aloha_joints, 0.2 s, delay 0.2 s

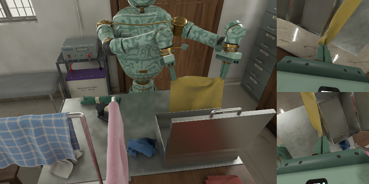R joints 98 -7 -69 68 105 -108 20, 547 135 273, 28 27 -92, 96 -11 26, 2. L joints 76 53 -35 92 129 -140 7, 549 372 274, 25 -13 -96, -93 -29 -20, 2. Torso joints 292. Base. Camera 1332 -43 769, -81 0 -59, 2 100 -3
[1.328, 0.933, -0.614, 1.599, 2.252, -2.447, 0.125, 0.02, 1.716, -0.127, -1.212, 1.184, 1.824, -1.879, 0.352, 0.02, 0.292, 0.000, 0.000, 0.000]

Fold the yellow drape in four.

[1.233, 0.974, -0.562, 1.656, 2.211, -2.392, 0.080, 0.03, 1.684, -0.134, -1.239, 1.225, 1.791, -1.857, 0.386, 0.03, 0.292, 0.000, 0.000, 0.000]
